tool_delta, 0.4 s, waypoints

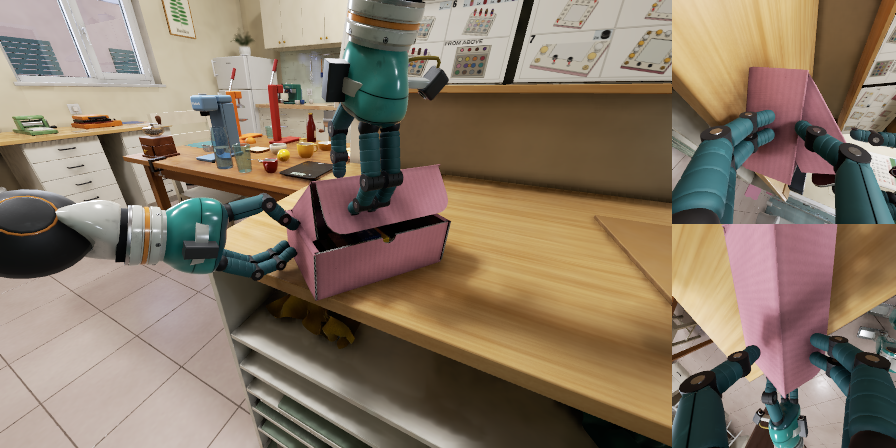R 19 103 303, -12 95 29, 39 32 -87, 55, tips 0 -35 145, 12 37 146, -12 37 146. L -72 186 310, 75 35 56, 28 -94 21, 22, tips 0 21 146, 12 -18 147, -12 -18 147. Base. Head -13 28. Camera 1069, 0 47 88, 100 0 0

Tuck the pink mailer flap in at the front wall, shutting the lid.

R500488518502500500494t500504500i500497500m500497500 L498492503502499500483t500487496i500500500m500500500 B500500500 E500500
